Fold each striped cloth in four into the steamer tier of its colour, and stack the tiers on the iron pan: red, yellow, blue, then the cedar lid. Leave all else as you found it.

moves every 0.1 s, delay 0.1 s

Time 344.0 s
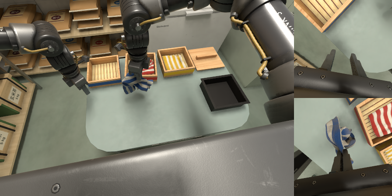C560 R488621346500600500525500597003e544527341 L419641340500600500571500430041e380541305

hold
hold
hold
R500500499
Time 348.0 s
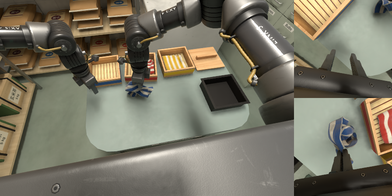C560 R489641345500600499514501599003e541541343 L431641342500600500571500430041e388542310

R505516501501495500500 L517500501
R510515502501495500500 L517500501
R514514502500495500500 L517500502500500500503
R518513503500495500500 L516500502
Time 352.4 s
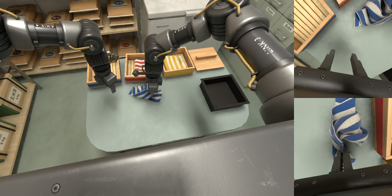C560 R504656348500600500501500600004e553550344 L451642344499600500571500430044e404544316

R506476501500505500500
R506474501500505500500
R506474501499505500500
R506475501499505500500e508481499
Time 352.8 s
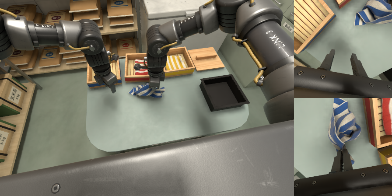C560 R506647349500600500507500600004e557543344 L451641344499600500571500430044e404544317

R506478500500504500500e509481499
R505480501500504500500
R503485500
R502493500
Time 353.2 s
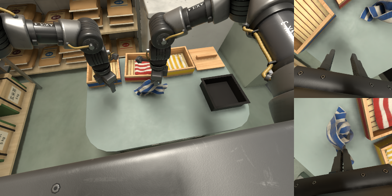C560 R508638349500600500512500599004e560536344 L451640344499600500571500430044e404543317

hold
hold
hold
hold
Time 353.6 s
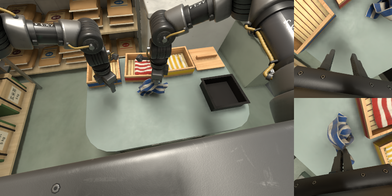C560 R508638349500600500512500599004e560536344 L451641344499600500571500430044e404543316

hold
hold
R501504500500500502500 L504501499
R502509501500499504500 L508502498500501500500
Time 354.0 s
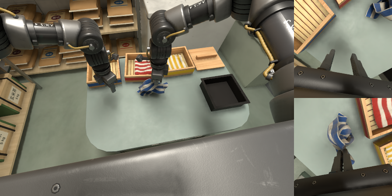C560 R508638349499600500512500599004e560536344 L451641344499600500571500430044e405543317

R504514501499498507500 L513504497
R506516501499497509500 L514504497500502500500
R506518501499497510500 L516505496500502500500
R505519501499497510500 L516505496500502500500
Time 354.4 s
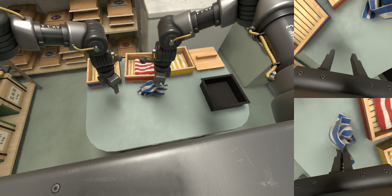C560 R510644350489599498509503600004e569542344 L456642343499600500570500428044e408545318

R505521501499497510500 L517506495500502500500
R505521501499496511500 L517506496500502500497
R506520501499496511500 L517505496500502500500
R506519501499497510500e523517494 L516505496500502499500
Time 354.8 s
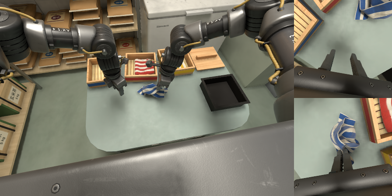C560 R512652350476597496503505600004e579550342 L462644341499600500568500427041e414547319

R506518501499497509500 L515504496500502499500
R504515501500497509500 L513504497500502500500
R504513500500498507500 L512504497500502500500
R503510500500499505500 L510504497
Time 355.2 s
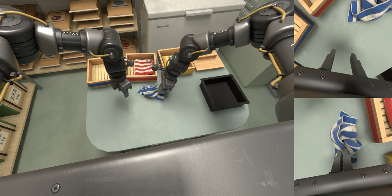C560 R514659351465594494499506600004e586557340 L468647340500600500566500425041e418549320

R502506500499499503500 L507502498
hold
hold
hold
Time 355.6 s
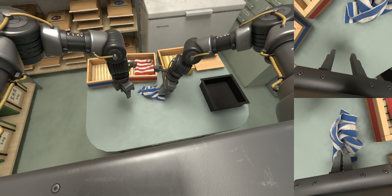C560 R514660351463593493498507600004e587559339 L469647339500600500566500425041e419550320

hold
L502501503500496500500
L504503505500491500500
L505505508500487500500
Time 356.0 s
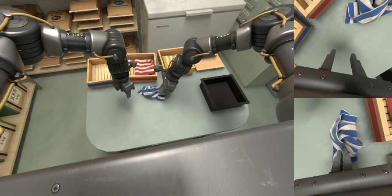C560 R514660351463593493498507600004e587558340 L470648340500600500569500428041e420551320

L505506509500485500497e509506501
L506506511500484499500e509505501
L507506511500482499500
L508506512500481499500
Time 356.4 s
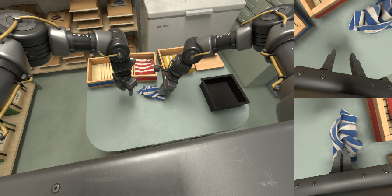C560 R514660351463593493498507600004e587558339 L472650344501600500583499444038e423553320

L508506512500480500500
L508506512500481500500
L508507511500481500500
L507508511501482499500
